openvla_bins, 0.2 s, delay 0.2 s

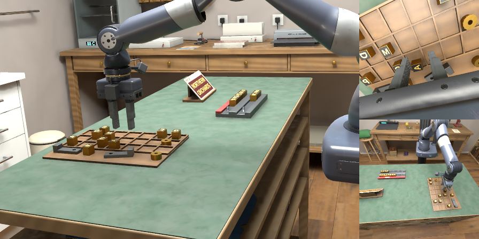R -148 12 1191, 7 96 27, 91 5 -42, 36. Base. Camera 1243, -6 -96 -26

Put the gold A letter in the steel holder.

124 132 125 128 128 128 84 128 128 128
